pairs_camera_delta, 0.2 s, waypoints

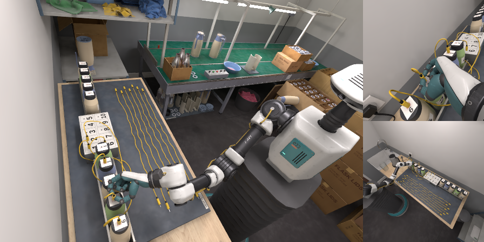R -231 260 616, -66 73 -18, -74 -58 33, 0, tips 18 36 107, 20 58 107, 7 45 62, -10 43 56, -22 42 51. Base. Camera 870, 21 -70 -68

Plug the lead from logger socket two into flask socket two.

position x=-2 y=+3 z=+4 rotation rx=+0.7 ry=+1.3 rz=-1.3 grip=-1 thumb thumb_x=+3 thumb_y=+22 thumb_z=-14 index index_x=+3 index_y=-18 index_z=-13 middle middle_x=+0 middle_y=+0 middle_z=+0 ring ring_x=+0 ring_y=+0 ring_z=+0 little little_x=+0 little_y=+0 little_z=+0 | base forward=+0 left=+0 turn_left=+0.0
